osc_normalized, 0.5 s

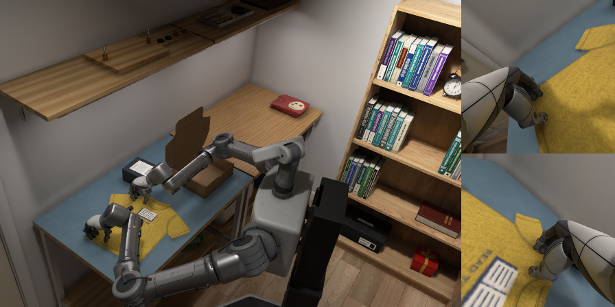R 687 -163 797, 0 0 -100, 99 -17 0, 37, tips 14 24 135, 25 78 135, 7 77 136, -11 78 131. L 729 95 797, 0 0 -100, -99 16 0, 37, tips 14 -24 134, 25 -78 135, 7 -78 135, -11 -78 131. Base. Camera -13 1072 2161, 19 -78 -60, -95 -31 10

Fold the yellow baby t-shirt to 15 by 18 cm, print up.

[0.000, 0.000, 0.000, 0.000, 0.000, 0.000, 0.66, 0.009, 0.108, -0.027, -0.010, -0.052, -0.010, -0.002, -0.036, -0.013, 0.000, -0.038, 0.000, 0.003, 0.000, 0.001, 0.000, 0.000, 0.000, 0.79, 0.015, -0.126, -0.029, -0.011, 0.072, -0.013, -0.006, 0.044, -0.008, 0.000, 0.043, 0.000, 0.000, 0.000, 0.000]
